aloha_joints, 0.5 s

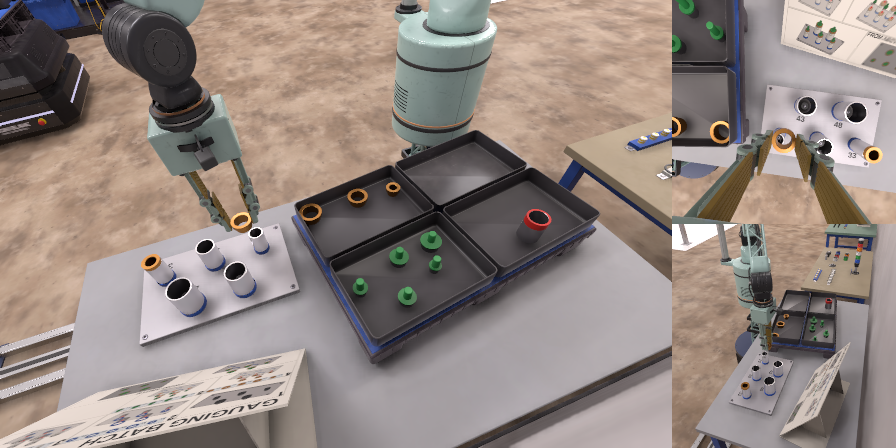R joints 151 51 87 1 43 -62, -734 -421 181, 3 1 -100, -100 -1 -3, 44. Torso joints 223. Base. Camera -647 -920 666, 16 62 -77, 94 -32 -7
[2.641, 0.896, 1.521, 0.010, 0.750, -1.084, 0.25, 0.223, 0.000, 0.000, 0.000]

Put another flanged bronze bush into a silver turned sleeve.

[2.706, 1.011, 1.316, -0.002, 0.819, -1.140, 0.20, 0.223, 0.000, 0.000, 0.000]
